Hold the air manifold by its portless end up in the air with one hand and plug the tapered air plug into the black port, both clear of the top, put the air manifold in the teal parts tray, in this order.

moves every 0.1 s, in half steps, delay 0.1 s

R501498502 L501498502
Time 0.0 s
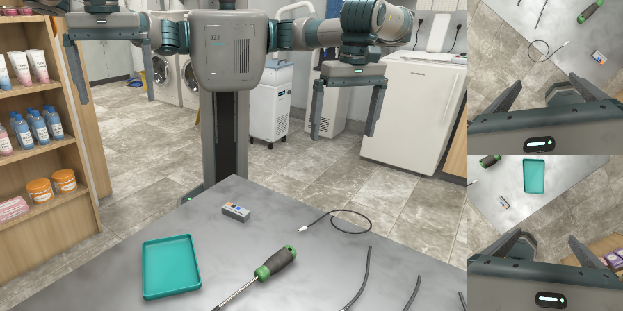C527 R438551413500600500401500486128e381496475 L566576419500600500401500485128e615520488

R515506500498498499500 L493504496500490500500
R538518499496494499460 L484512483500474500460
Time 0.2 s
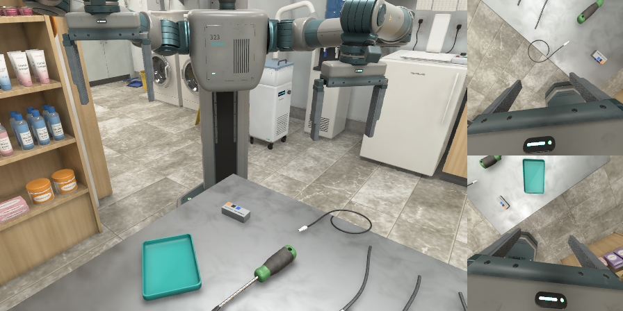C527 R438551413500600500401500485128e381496475 L566576419500600500401500485128e615520488

R569534493493488496460 L470526468500452500460
R595550489489482495460 L459538454500434500460
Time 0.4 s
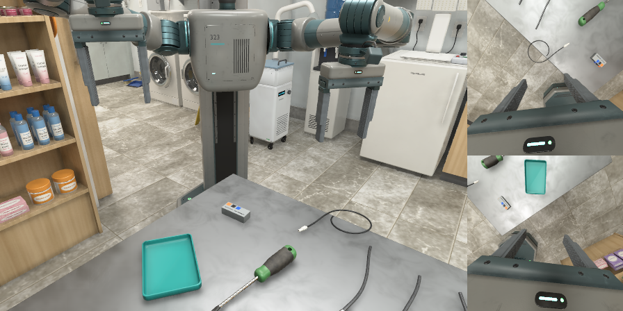C527 R444555412501600498402501482087e382497474 L563578416500600501404500471073e613520486

R613562486488478492468 L453546448500420500460
R623568487486476492500e554526460 L451550446498414499475
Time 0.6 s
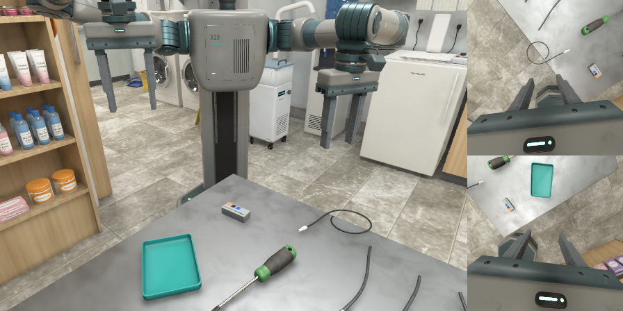C527 R453560411503600495403502476056e386499471 L560582412500600501413501451035e608522483

R625572487486474490500 L454550451498410499500
R627572488484472489500 L457552454498408499500e433524467
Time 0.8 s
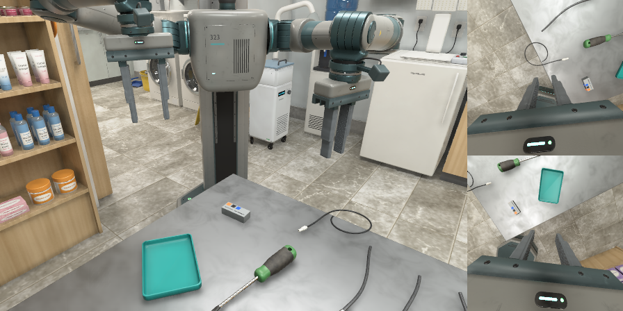C527 R460564410505600493404503471056e390501468 L557585409500600501423501436034e603524480

R625576487484470489500 L461552457498408499500
R625578487483470489500 L464552460498408499500
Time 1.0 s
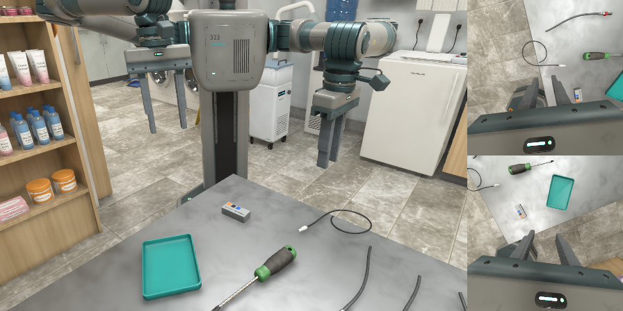C527 R472571408509599488408504462056e394504465 L553590404500600501446501416034e598526478

R620582488481468488500 L465554462498410499500
R619586487481466488500e552554465 L470554468498410499500
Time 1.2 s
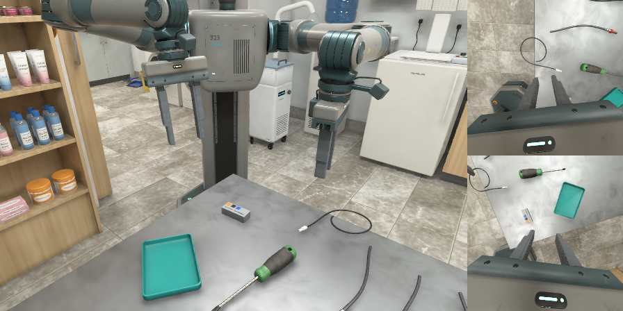C527 R481578407513598485411504454056e398507462 L550595401500600501468501405034e593528476

R614590488479464485500e550560467 L473554471498410499500
R610594487477462485500e547564470 L476554476498408499500
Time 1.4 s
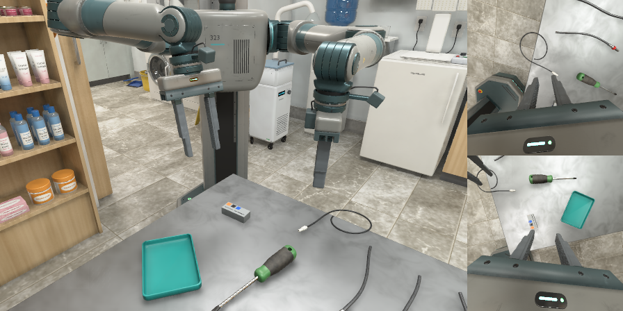C527 R488583406516597482415505448056e402511459 L549598399500600501485501401034e589530474

R603602489475458484500 L479556479498408499500
R597608489474454484500 L482556482498408499500
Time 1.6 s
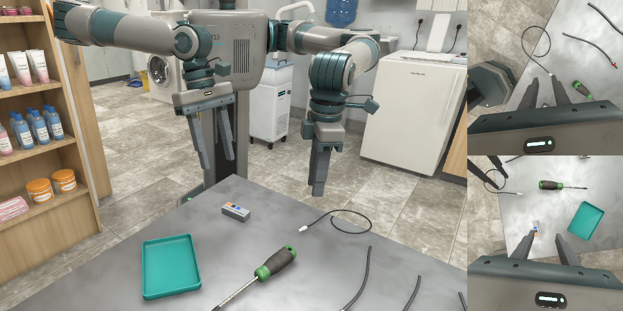C527 R496591405522595479421505439056e405516457 L547602397500600501510501400034e586533473

R581608493474454484500 L487554488498414499500
R562602494474456484500 L492550491498422499500e471530493
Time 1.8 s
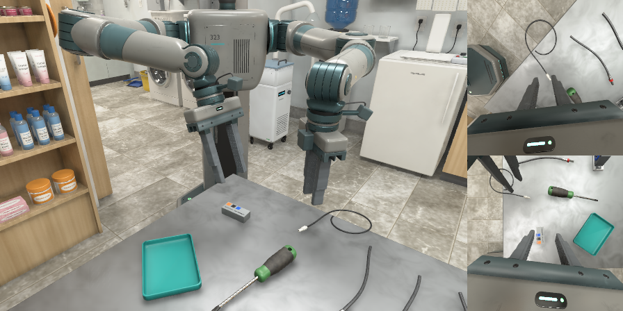C527 R504601404530592475432503427056e407523456 L546608396500600501538501408034e583536472

R543588496479464487500 L493544494498440499500e476526497
R525572499 L496544499498460499500e480526496
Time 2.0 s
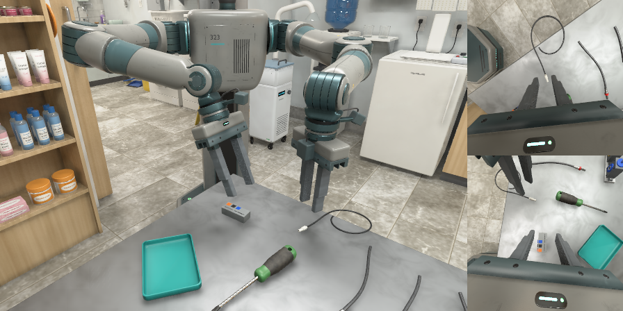C527 R507607404535590474438501422056e407529455 L545611395500600501550500413034e582537472

R512550502 L498534499500478500500e482522499
R506528502 L499522502
